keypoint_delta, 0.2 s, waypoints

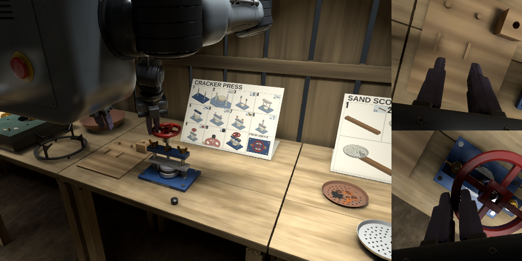R -154 393 871, -8 97 24, 96 0 29, 12. L -369 442 1026, 10 95 28, 95 0 -32, 31. Base. Camera 595, -1 42 91, 100 2 0

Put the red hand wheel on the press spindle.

R500505500512500503488500496 L500500500 B500500500
